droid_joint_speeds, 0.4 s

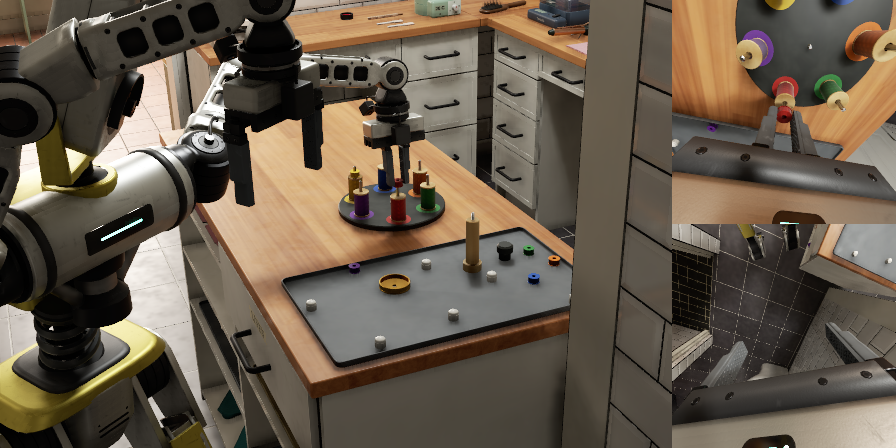R joints 152 -6 -131 51 -18 105 -137, 404 5 432, 0 0 -100, 0 100 0, 110. L joints 65 124 -85 72 116 -79 -87, 92 705 104, 12 -7 -99, 53 85 0, 20. Torso joints 390. Base. Camera 1071 -747 848, -56 71 -43, 80 60 -5

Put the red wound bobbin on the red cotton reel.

[0.00, 0.00, 0.00, 0.00, 0.00, 0.00, 0.00, 0.00, 0.07, -0.03, -0.16, 0.01, 0.00, 0.12, -0.01, 0.87, 0.000, 0.000, 0.000, 0.000]
